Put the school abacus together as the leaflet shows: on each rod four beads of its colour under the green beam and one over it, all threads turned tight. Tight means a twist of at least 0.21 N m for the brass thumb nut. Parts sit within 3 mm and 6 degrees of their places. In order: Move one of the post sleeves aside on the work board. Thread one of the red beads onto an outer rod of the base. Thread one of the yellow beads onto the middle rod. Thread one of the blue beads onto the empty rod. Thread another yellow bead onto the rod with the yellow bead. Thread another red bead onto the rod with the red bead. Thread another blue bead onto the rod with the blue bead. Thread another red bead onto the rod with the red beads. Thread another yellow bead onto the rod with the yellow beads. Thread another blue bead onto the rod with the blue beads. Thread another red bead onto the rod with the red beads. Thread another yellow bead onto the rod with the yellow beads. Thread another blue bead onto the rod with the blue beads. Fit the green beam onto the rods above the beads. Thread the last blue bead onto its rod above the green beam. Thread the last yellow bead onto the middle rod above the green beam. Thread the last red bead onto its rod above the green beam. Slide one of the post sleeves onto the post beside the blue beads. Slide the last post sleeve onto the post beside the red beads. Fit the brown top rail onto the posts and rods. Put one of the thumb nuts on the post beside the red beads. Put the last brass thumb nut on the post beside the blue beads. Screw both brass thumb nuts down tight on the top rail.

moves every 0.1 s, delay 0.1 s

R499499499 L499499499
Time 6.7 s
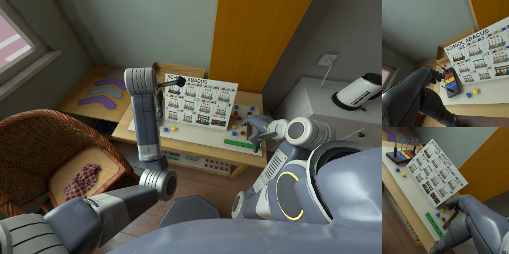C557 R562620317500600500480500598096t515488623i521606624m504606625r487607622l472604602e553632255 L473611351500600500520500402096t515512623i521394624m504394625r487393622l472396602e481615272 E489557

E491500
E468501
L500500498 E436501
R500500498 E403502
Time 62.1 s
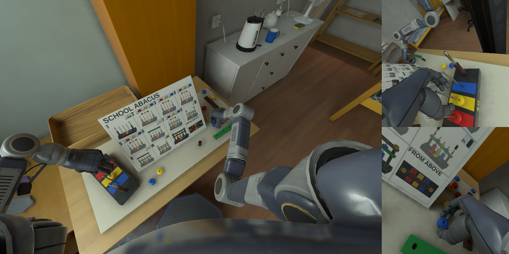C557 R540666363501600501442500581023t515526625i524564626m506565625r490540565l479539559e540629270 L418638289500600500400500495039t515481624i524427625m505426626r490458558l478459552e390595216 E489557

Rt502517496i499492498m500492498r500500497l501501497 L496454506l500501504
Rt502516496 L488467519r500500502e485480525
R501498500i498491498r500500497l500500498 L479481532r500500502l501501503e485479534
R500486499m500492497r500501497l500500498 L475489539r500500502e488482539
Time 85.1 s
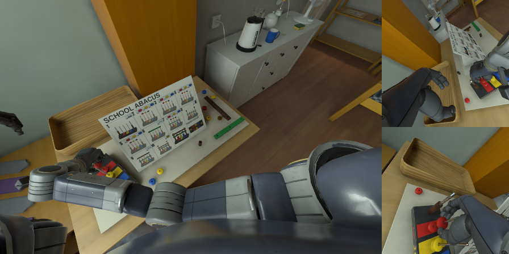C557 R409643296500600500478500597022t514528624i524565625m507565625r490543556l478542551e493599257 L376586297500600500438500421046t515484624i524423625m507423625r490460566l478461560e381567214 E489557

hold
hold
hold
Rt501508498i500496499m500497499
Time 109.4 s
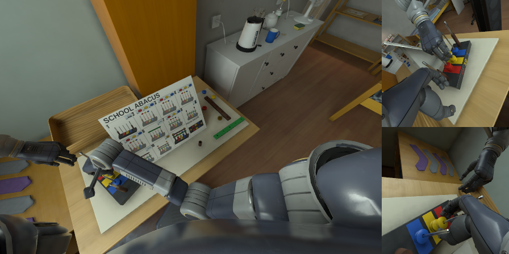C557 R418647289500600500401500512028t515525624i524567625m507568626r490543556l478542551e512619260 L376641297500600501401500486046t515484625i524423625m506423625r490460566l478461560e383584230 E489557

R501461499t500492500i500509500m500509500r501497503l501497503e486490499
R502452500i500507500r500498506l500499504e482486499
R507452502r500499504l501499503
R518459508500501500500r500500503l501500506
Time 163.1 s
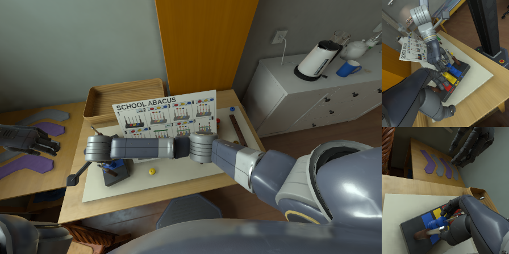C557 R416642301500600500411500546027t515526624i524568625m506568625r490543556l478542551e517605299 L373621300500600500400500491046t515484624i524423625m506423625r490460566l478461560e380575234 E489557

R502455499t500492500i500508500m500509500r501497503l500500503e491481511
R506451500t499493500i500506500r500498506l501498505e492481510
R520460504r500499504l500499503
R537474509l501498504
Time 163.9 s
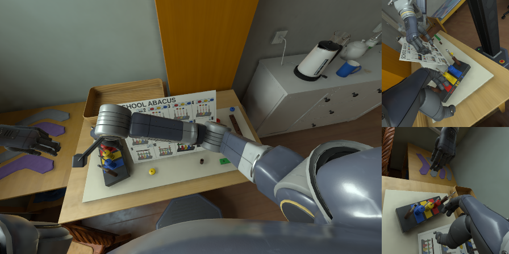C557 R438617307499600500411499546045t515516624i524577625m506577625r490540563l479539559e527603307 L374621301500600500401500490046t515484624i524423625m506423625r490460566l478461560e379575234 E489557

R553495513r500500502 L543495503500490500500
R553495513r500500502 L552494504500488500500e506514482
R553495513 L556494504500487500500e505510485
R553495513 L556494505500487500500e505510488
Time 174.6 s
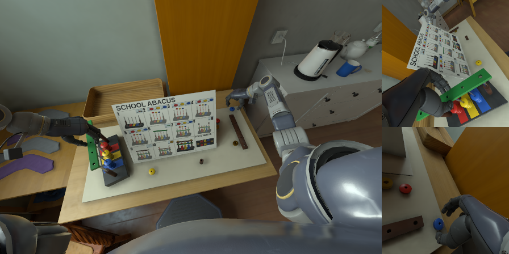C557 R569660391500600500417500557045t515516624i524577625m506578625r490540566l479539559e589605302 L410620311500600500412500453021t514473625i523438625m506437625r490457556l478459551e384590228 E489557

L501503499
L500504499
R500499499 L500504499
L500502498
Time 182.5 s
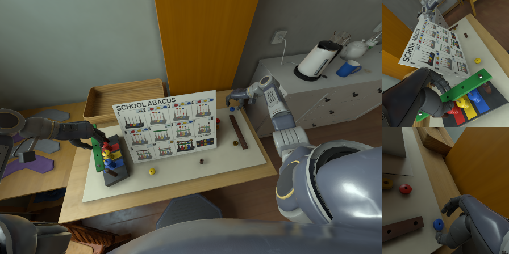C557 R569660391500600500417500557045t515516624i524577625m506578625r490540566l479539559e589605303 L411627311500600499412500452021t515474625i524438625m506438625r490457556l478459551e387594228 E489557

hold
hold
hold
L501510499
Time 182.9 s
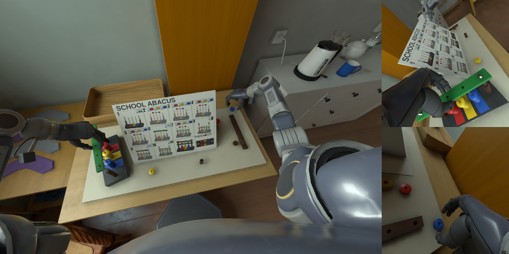C557 R569661391500600500417500557045t515516624i524577625m506578625r490540566l479539559e589605303 L411628311500600499412500452021t515474625i524438625m506438625r490457556l478459551e387594228 E489557

L501521499e504507498
L501525499e505508498
L501523499e505509499
L501513499
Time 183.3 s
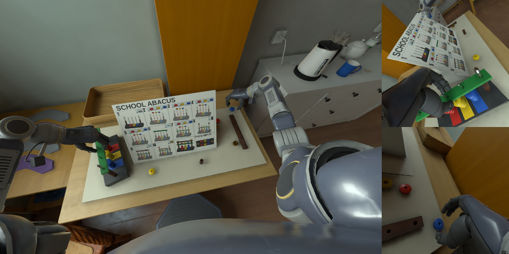C557 R569661391500600500417500557045t515516624i524577625m506578625r490540566l479539559e589605303 L411635311500600499412500452021t515474625i524438625m506438625r490457556l478459551e388596227 E489557

L501504499
hold
hold
R501506499t500504500i500496500m500496500 Lt501483496i499507498m499506498
R501513499501501500500t500512500i500488500m500488500 L501498499t500494499i500503499m500502499
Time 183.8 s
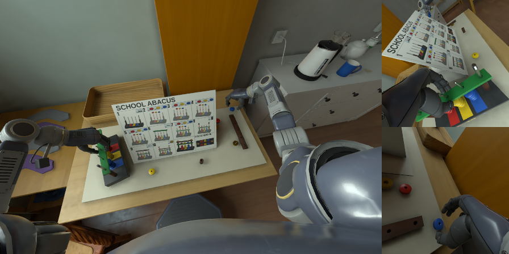C557 R569660391500600500417500557045t515516624i524577625m506578625r490540566l479539559e589605303 L411638311500600499412500452021t515474625i524438625m506438625r490457556l478459551e389598226 E489557

R500513499m500488500 Lt500501500i500499500m500499500
R500509498500500500500t500510500m500490500 L500496499t500502500i500498500m500498500
R500504498t500502500i499495500 L500485499t500503500i500496500m500497500
Ri499498499m500499499 L500471499t500503500i500496500m500496500
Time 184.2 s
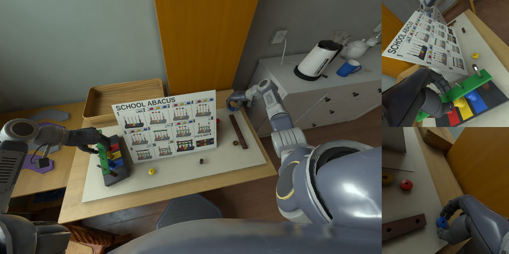C557 R569665391500600500418500557024t515527624i524566625m506566625r490540566l479539559e587606302 L411638311501600499412500452025t515476625i524437626m506436625r490457556l478459551e389598226 E489557

Rt501507498i499496499m500497498r500501498l500501498 L498461498t501509499i500488500m500488500r500501504l500501502
Rt502514496i499494498m500495497r500500497l501500497 L493458497t501507499i500489500m500489500l501502506e488478504
Rt502514496m500494498r500500497l501500497 L478470491500503500500m500492500r500502507e490479500
Rt502514496i499492498m500493498r500500497l501500497 L463485485500507500500t500501500r500500504l500500502e493485496
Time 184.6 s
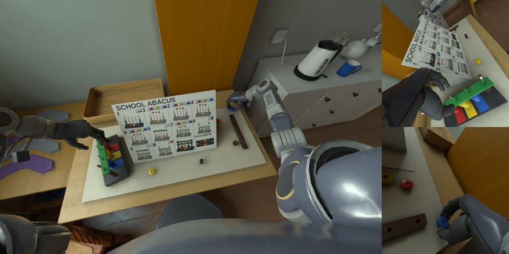C557 R569666391500600500418500557022t515527624i524565625m506565625r490541564l479539558e587606302 L409623310500600499412500452042t515483625i524426626m506426625r490458559l478460554e385591228 E489557

Rr500500497 L456495482501508500500r500499503l500500502e495489496
R500498499t501513497r500500497l500500498 L454498482500508500500r500500502e496490498
R500486498r500500497l500500498 L454499481500508500500r500500502l501501503e495488501
R499473497 L456499482500508500500e495486502
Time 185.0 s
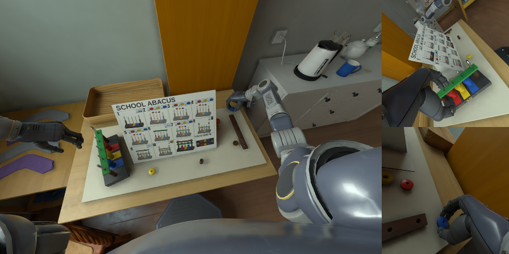C557 R569665391500600500418500557022t515528624i524565625m507565625r490540561l479539555e587606303 L391619304500600500407500462046t515484625i524423626m506423625r490458564l478460558e383586226 E489557

R497466489r500501497l500501498 L463498484500506501500r500501501e494485504
R495465480 L474499488500504501500r500501501e495486503
R492465469 L487500493e497492502
R489465462t501514496r499501499l500501499 L496499498500501500500e499496501
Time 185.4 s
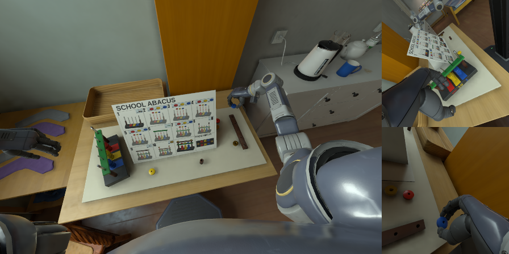C557 R568652386500600501418500557022t515528624i524564625m507565625r490541557l479540552e591608297 L375618297501600500404501471046t515484625i524423626m506423625r490460565l479461559e381580226 E489557

R488466459
R488466458
R487466458r500502499l500501499
R486466458
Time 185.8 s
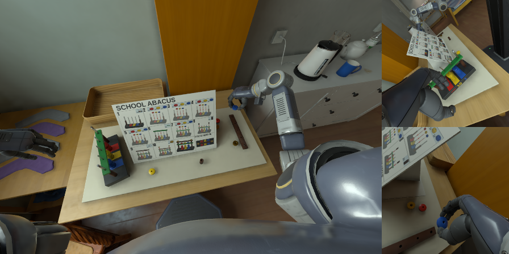C557 R563637369500600501418500557022t515528624i524564625m507565625r490542557l478541551e593614286 L374618297501600500404501472046t515484625i524423626m506423625r490460566l479461560e380579226 E489557

R484467458e502504487
R480469459
R475472461
R469475463
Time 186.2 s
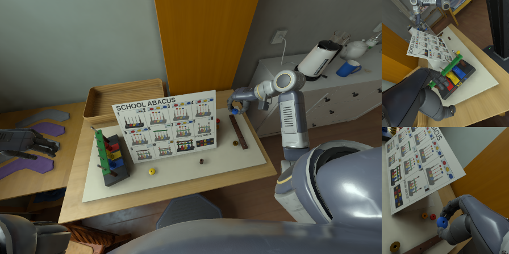C557 R555623351500600501418500557022t515528624i524564625m507565625r490543556l478542551e593618279 L374618297501600500404501472046t515484625i524423626m506423625r490460566l479461560e380579227 E489557

R463480466499499500500
R458485469
R454489473
R451493477500499501500e490499516
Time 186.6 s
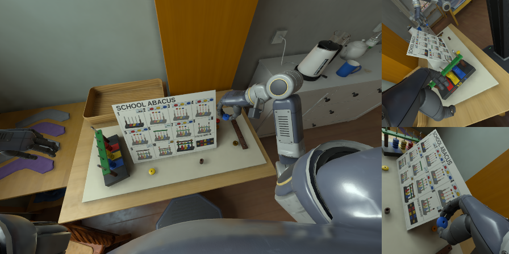C557 R539614336501600501418500557022t515528624i524564625m507565625r490543556l478542551e590619280 L374618297501600500404501472046t515484625i524423626m506423625r490460566l479461560e380579227 E489557

R449498481e488498519
R449501483e484497522
R448502485500499500500
R448503485
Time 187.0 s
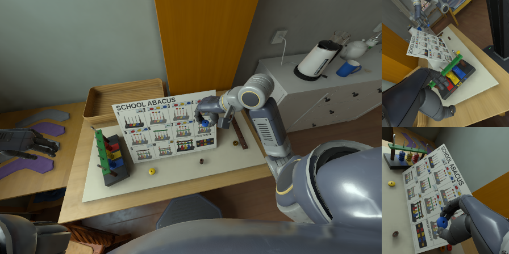C557 R520612329500600501417500556022t515528624i524564625m507565625r490543556l478542551e584618289 L374618297501600500404501472046t515484625i524423626m506423625r490460566l479461560e380579227 E489557

R448503485
R448502485
R448502485500499501500
R448503485e466488522
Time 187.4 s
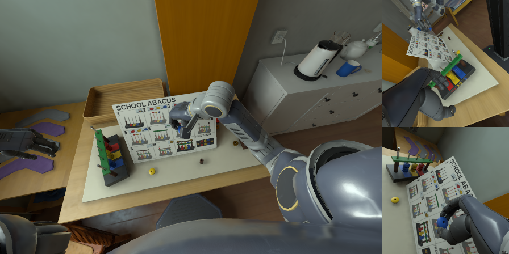C557 R494614322501600500417501555022t515528624i524564625m507565625r490543556l478542551e572615301 L374618297501600500404501472046t515484625i524423626m506423625r490460566l479461560e381579227 E489557

R449503486e464487520
R449502486e460487516
R448502485e458487513
R448502485
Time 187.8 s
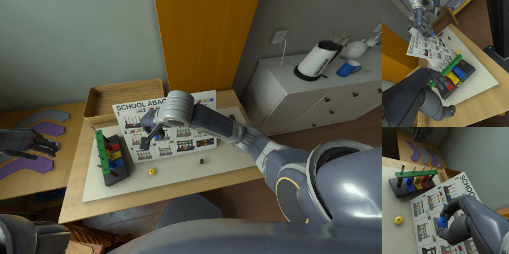C557 R470615315501600500416501555022t515528624i524564625m507565625r490543556l478542551e555609310 L374618297501600500404501472046t515484625i524423626m506423625r490460566l479461560e381579226 E489557

R449503485500499501500
R449503485
R449502486
R449502486e458482496
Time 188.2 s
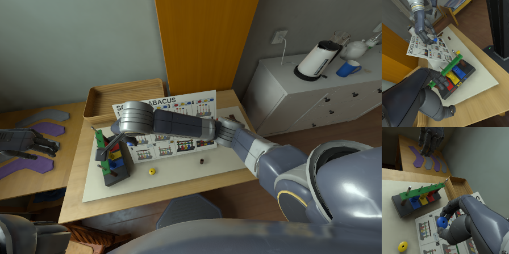C557 R450617310501600500416501554022t515528624i524564625m507565625r490543556l478542551e536603312 L374618297501600500404501472046t515484625i524423626m506423625r490460566l479461560e381579226 E489557

R449502486e459480493
R450503487e460481488
R459506489500499501500e469487487
R471509492
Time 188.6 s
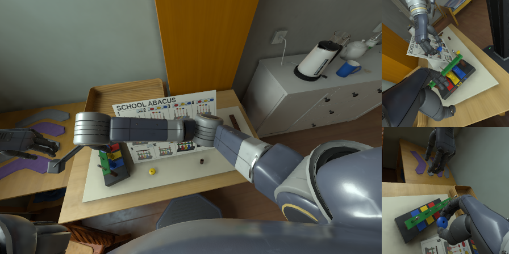C557 R424618303501600500416501554022t515528624i524564625m507565625r490543556l478542551e517595308 L375618297501600500404501472046t515484625i524423626m506423625r490460566l479461560e381579226 E489557

R486506496 L502499499
hold
hold
Rt502514496
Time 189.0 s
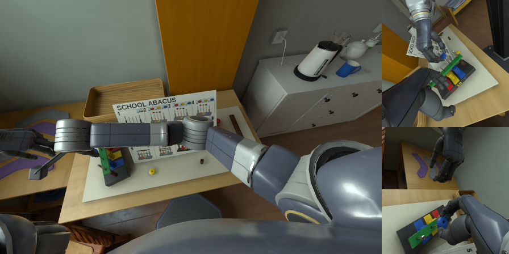C557 R416621301500600500415500553022t515528624i524564625m507565625r490543556l478542551e512593305 L375618297501600500404501472046t515484625i524423626m506423625r490460566l479461560e381579226 E489557

hold
hold
hold
R503500500
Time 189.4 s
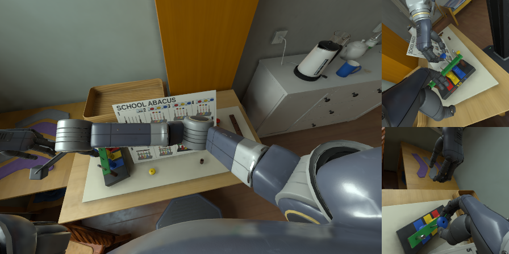C557 R416621301500600500415500553022t515528624i524564625m507565625r490543556l478542551e512593305 L375618297501600500404501472046t515484625i524423626m506423625r490460566l479461560e381579226 E489557

hold
R502499499
R501499499
hold
R501503499
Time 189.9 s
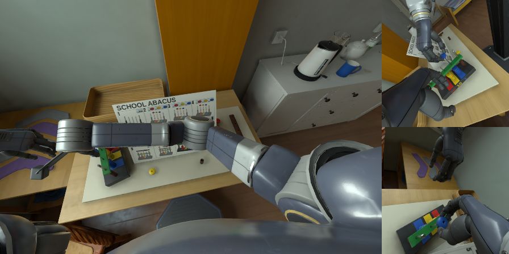C557 R416621301500600500415500553022t515528624i524564625m507565625r490543556l478542551e512593306 L375618297501600500404501472046t515484625i524423626m506423625r490460566l479461560e381579226 E489557

R501510498
R501514498
R501512499
R501511500
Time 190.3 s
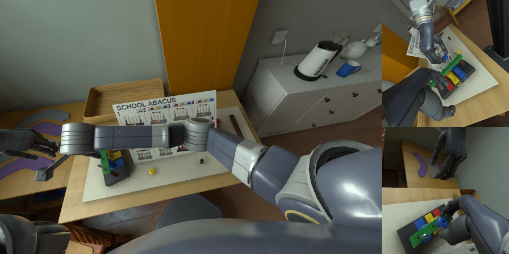C557 R416625301500600500415500553022t515528624i524564625m507565625r490543556l478542551e513595305 L375618297501600500404501472046t515484625i524423626m506423625r490460566l479461560e381579226 E489557

R501514499
R501518499
R502520499
R502516499
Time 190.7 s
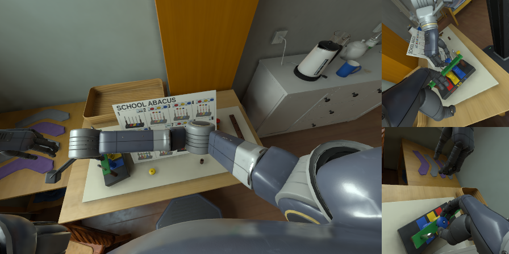C557 R416631301500600500415500553022t515528624i524564625m507565625r490543556l478542551e514598304 L375618297501600500404501472046t515484625i524423626m506423625r490460566l479461560e381579226 E489557

R501507499
hold
hold
Rt501511498i499494499m499495499
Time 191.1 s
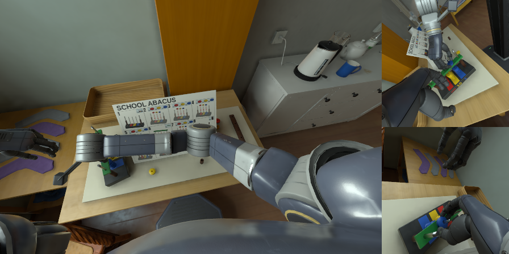C557 R416636301500600500415500553022t515528624i524564625m507565625r490543556l478542551e515600303 L375618297501600500404501472046t515484625i524423626m506423625r490460566l479461560e381579226 E489557

Rt500504499i500498499m500498499
Rt500499500i500501500m500501500
R501496500t500498500i500502500m501502500
R501482499t500497500i500503500m500503500e496491505
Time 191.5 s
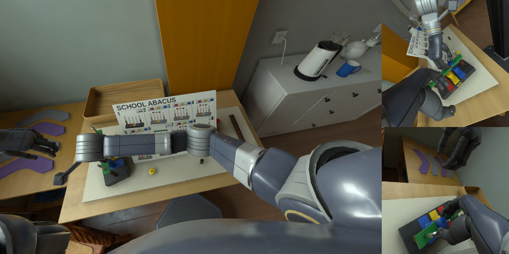C557 R416636301500600500415500553024t515527624i525565625m506566625r490543556l478542551e515600303 L375618297501600500404501472046t515484625i524423626m506423625r490460566l479461560e381579226 E489557

R504468499t500496500i500504500m500504500e495486508
R514463502t500491500i500510500m500510500r500498504l500498504
R526467506i499509500r500499503l500499503 L504498500
R540481509r500498507l501498505 L517495502500499501500
